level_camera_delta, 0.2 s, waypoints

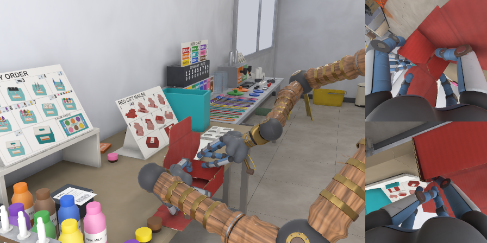R 104 532 1254, -75 56 35, -64 -73 -22, 0, tips 0 27 161, 29 7 188, 0 35 190, -32 4 190. L 6 564 1061, 31 54 78, -23 84 -49, 97, tips 0 44 179, 81 1 181, 0 -73 179, -68 0 179. Base. Camera 1377, 0 29 96, 100 0 0

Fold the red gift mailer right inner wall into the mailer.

R503505499492505511500t500501500i499498500m500497499r499500500 L500503499502500499505t500505501i494500500m500500499r513502498 B500500500
